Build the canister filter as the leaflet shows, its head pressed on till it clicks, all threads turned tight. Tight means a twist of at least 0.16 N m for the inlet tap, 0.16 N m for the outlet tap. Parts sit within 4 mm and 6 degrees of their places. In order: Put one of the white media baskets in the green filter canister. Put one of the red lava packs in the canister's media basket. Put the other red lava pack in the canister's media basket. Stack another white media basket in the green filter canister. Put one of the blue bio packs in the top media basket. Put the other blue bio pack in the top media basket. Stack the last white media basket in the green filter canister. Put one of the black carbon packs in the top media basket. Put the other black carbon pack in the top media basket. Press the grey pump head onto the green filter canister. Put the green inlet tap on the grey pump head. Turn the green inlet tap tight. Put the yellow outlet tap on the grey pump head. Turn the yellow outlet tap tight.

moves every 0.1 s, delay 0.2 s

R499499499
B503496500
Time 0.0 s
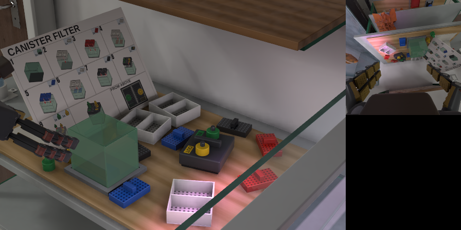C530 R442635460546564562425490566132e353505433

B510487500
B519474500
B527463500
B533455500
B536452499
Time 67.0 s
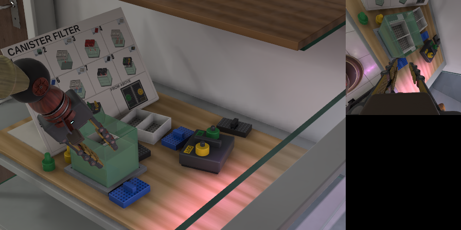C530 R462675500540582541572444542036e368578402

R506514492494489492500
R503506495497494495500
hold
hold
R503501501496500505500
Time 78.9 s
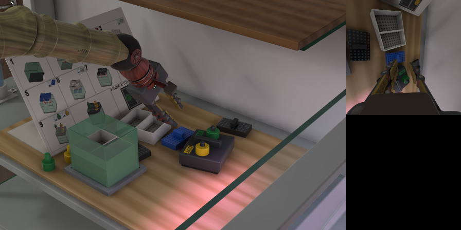C530 R500680558539580545549440564036e409586449

hold
hold
hold
hold
R499506498500499502500
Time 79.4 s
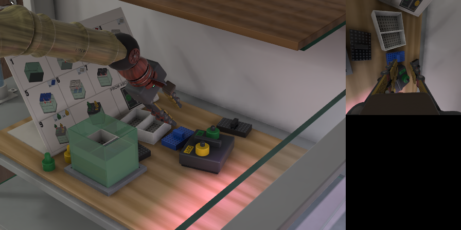C530 R499679557539580546549440564036e409586449

R499514499500499504500
R500518499500499505500
R499513499501499504500
R498507498
R498501498500499501500
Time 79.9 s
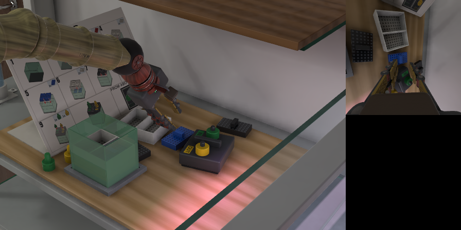C530 R499685557534582546551443564036e412588451

hold
hold
hold
R502501501498499505500
R504504504496498511500
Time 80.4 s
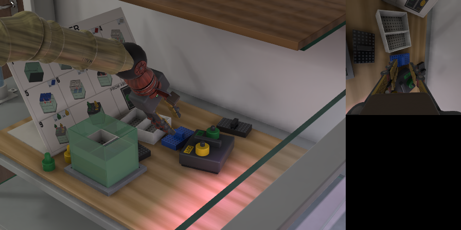C530 R499686557533582546551443565036e412588451

R507507507494498516500
R507507508493497518500
R506506508492497518500
R506505507492497517500
R505506505492497515500
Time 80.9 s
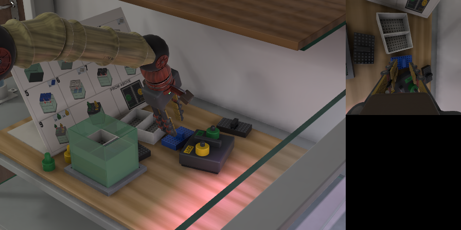C530 R501689560511591539559462571036e425597460

R505506505493497514500
R504504504492498513500
R504501503491498511500
R502498501490498507500
R500497500491498504500
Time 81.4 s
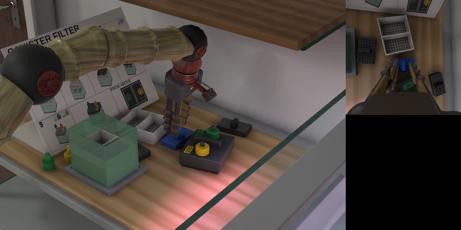C530 R504692564486596526563489577036e440615473

R499502499494499502500
R499509498
R499511498
R499506498
hold
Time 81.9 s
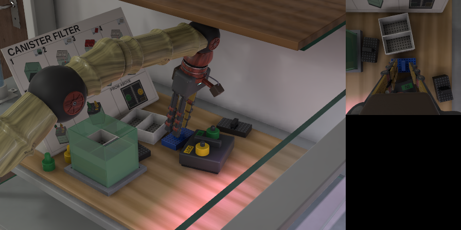C530 R504695564480597515562501579036e444624478

hold
hold
R500498498500500499464
hold
hold
hold
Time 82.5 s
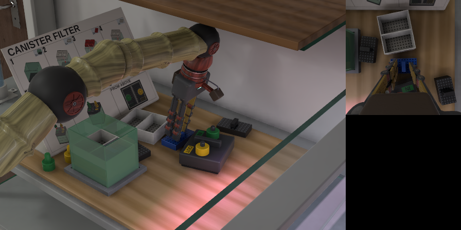C530 R504696564481597515562500579036e443624478

hold
hold
hold
hold
hold
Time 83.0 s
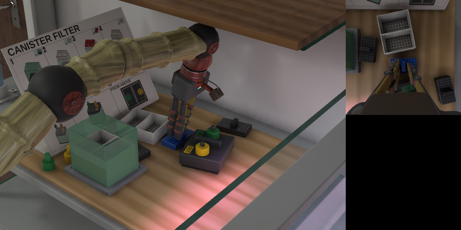C530 R504696564481597515562500579016e443624478

hold
hold
hold
hold
hold
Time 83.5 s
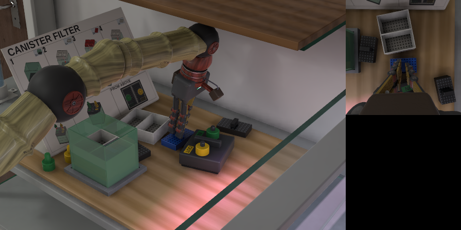C530 R504696564481597515562500579011e443624478

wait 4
R498498498
hold
hold
hold
R498491495502500500500
R496485491505500500500
R491483483510501500500
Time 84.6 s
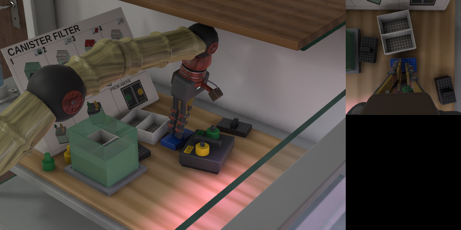C530 R504696564481597515562500579011e443622478

R485488476513502500500
R479484472514502499500
R475476472513502498500
R473464477508502497500
R472457483503501497500
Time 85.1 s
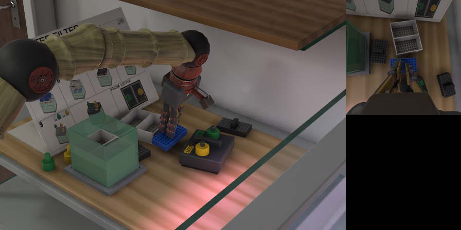C530 R496688553483592536563482575011e431600459

R471452488498500498500
R470453490495500499500
R467456488492500500500
R462460485491500502500
R457469481490500503500
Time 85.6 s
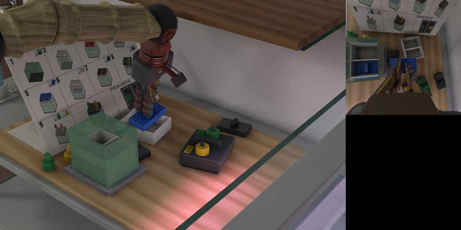C530 R481666547488593534564481575011e415586449

R453480477490499503500
R453492475490499503500
R455500475491500503500
R465507479493500503500
R477511485495500502500
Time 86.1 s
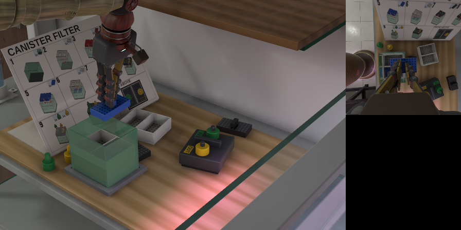C530 R458658537484597520564495576011e403580442

R489509492
hold
hold
hold
R501507498
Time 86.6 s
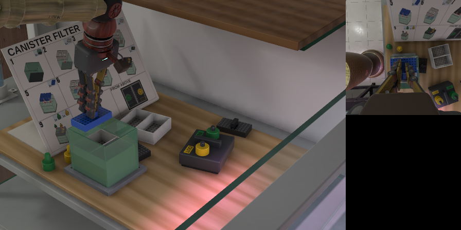C530 R452662533482597516564499577011e400579440

R503516499500500501500
R503524499
R502524499
R499520498501500500500
R499514498
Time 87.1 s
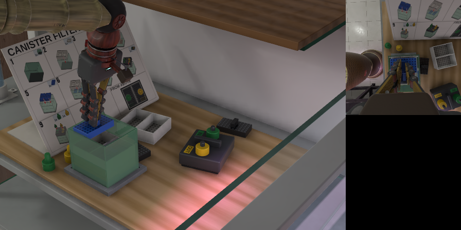C530 R453671534481597515564501577011e402580442

R499511498
R500511499
R500512499
R500514499
R500513498
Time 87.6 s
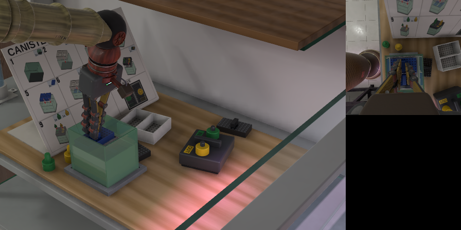C530 R453678533481597516564500577011e403581443

R500512498
R500508498
R499504499
hold
hold
